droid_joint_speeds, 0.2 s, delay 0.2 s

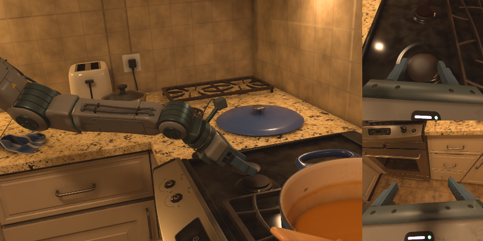R joints 32 19 76 63 -86 -56, 715 -261 175, 35 69 -63, 86 -51 -8, 110. L joints 20 34 65 2 -47 -139, 671 677 56, 56 51 -65, 67 -74 0, 67. Torso joints 945. Camera 982 -64 459, -52 79 -33, 85 52 -8

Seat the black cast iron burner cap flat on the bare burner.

[0.00, 0.00, -0.01, 0.00, 0.00, 0.00, 0.00, 0.05, -0.04, -0.16, -0.05, 0.12, 0.00, 0.48, 0.000]
